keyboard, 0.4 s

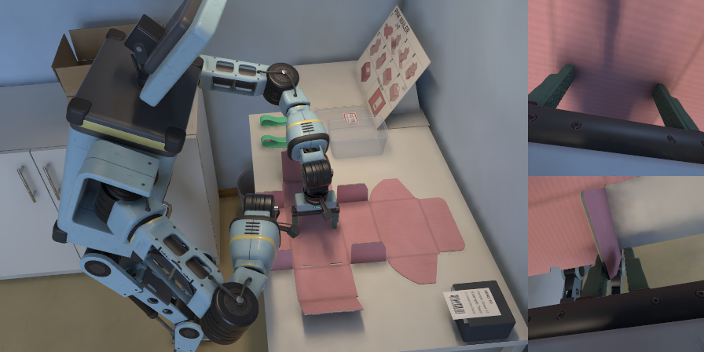R -57 1124 859, 1 100 1, 8 1 -100, 23. L 91 1158 1004, 0 100 -1, -100 0 -8, 104. Base. Camera 1172, -4 69 73, 100 5 0

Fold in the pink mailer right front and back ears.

R> s1 x23 L> x1
